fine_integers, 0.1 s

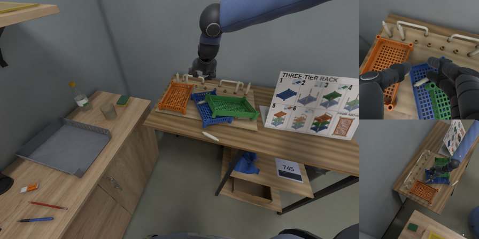R 862 -164 215, 61 -8 -79, -12 -99 0, 30, tips 0 -27 177, 15 25 178, -15 26 178. Base. Camera 137 -9 629, 69 -3 -72, -5 -100 0
86163,-16352,21456,29238,-1782,10082,2962,0,-2689,17665,1517,2490,17787,-1517,2556,17820,0,0,0

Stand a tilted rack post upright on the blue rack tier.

85052,-13219,19879,29224,-512,10716,2987,0,-2617,17627,1517,2522,17757,-1517,2576,17797,2,15,2
